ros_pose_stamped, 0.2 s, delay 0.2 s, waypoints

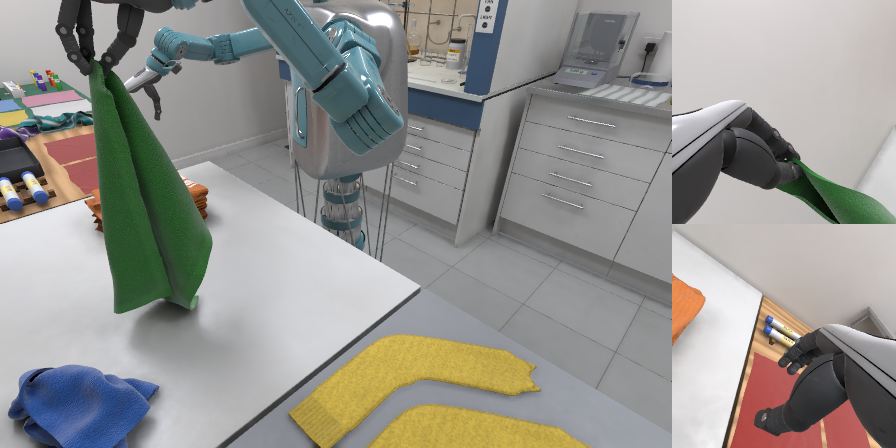R 569 -134 1023, 9 1 -100, 99 14 9, 60, tips 16 9 124, 21 84 125, 4 85 125. L 490 504 1272, 49 3 -87, -87 -4 -49, 0, tips 15 -36 125, 22 -50 125, 4 -49 126. Base. Camera 332 1098 1364, -23 -81 -54, -96 27 0
right_pose: {position: {x: 0.5693, y: -0.1338, z: 1.0226}, orientation: {x: 0.654, y: 0.755, z: 0.033, w: 0.028}}
right_gripper: {position: 0.0602}
right_thumb: {thumb_x: 0.0155, thumb_y: 0.0093, thumb_z: 0.1245}
right_index: {index_x: 0.0214, index_y: 0.0843, index_z: 0.1255}
right_middle: {middle_x: 0.0042, middle_y: 0.0848, middle_z: 0.1253}
left_pose: {position: {x: 0.4896, y: 0.5044, z: 1.2722}, orientation: {x: -0.698, y: 0.669, z: -0.175, w: 0.186}}
left_gripper: {position: 0.0000}
left_thumb: {thumb_x: 0.0150, thumb_y: -0.0356, thumb_z: 0.1252}
left_index: {index_x: 0.0218, index_y: -0.0496, index_z: 0.1255}
left_middle: {middle_x: 0.0039, middle_y: -0.0489, middle_z: 0.1255}
base: {forward: 0.0000, left: 0.0000, turn_left: 0.000}

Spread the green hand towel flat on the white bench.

right_pose: {position: {x: 0.5691, y: -0.1333, z: 1.0220}, orientation: {x: 0.654, y: 0.755, z: 0.033, w: 0.028}}
right_gripper: {position: 0.0599}
right_thumb: {thumb_x: 0.0157, thumb_y: 0.0093, thumb_z: 0.1245}
right_index: {index_x: 0.0214, index_y: 0.0840, index_z: 0.1255}
right_middle: {middle_x: 0.0040, middle_y: 0.0843, middle_z: 0.1252}
left_pose: {position: {x: 0.4886, y: 0.5037, z: 1.2726}, orientation: {x: -0.695, y: 0.671, z: -0.179, w: 0.186}}
left_thumb: {thumb_x: 0.0162, thumb_y: -0.0504, thumb_z: 0.1205}
left_index: {index_x: 0.0205, index_y: -0.0397, index_z: 0.1215}
left_middle: {middle_x: 0.0043, middle_y: -0.0455, middle_z: 0.1237}
base: {forward: 0.0001, left: -0.0001, turn_left: 0.000}
